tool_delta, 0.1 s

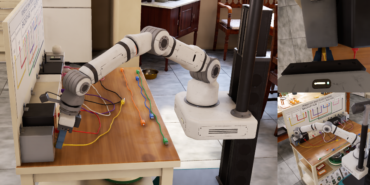R -245 660 1167, -28 96 -5, -13 1 99, 14. Base. Camera 1471, 1 37 93, 100 -3 0

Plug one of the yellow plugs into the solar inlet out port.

R498500499500501500486 B500500500
